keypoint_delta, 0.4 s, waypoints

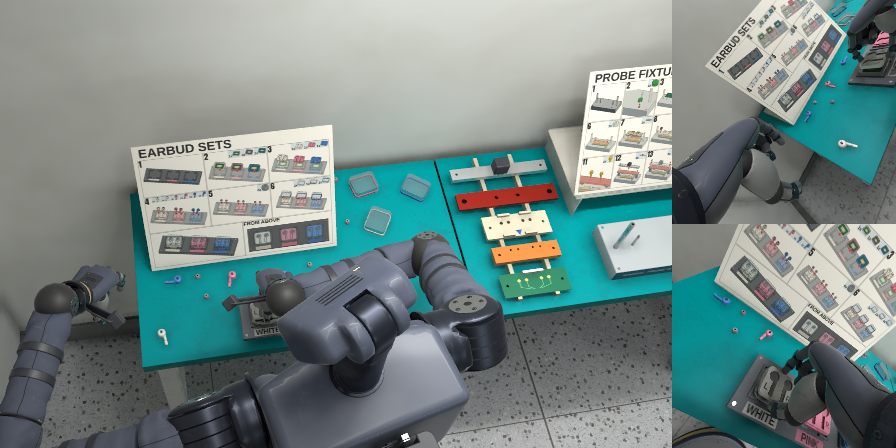R -32 1608 748, -4 99 -10, -19 9 98, 28, tips 15 16 124, 15 74 125, 6 44 67, -10 41 60, -21 40 54. L -338 1531 706, 0 100 1, -33 1 -94, 40, tips 15 -9 124, 15 -85 125, 6 -43 74, -10 -40 66, -21 -39 60. Base. Camera 1659, 6 86 51, 100 -7 0

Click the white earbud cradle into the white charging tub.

R499505501499501513505499484t499506500i500494499m500500500r499501499l500500500 L500500500499500496502500504t500500500i500501500m500500500r500500500l500500500 B500500500
